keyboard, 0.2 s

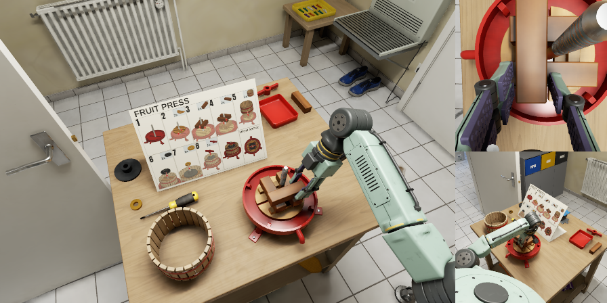R 177 705 402, -34 93 -13, -37 -1 93, 39. Base. Camera 857, -3 80 60, 100 4 0

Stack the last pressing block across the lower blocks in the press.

> r20 w1 z23
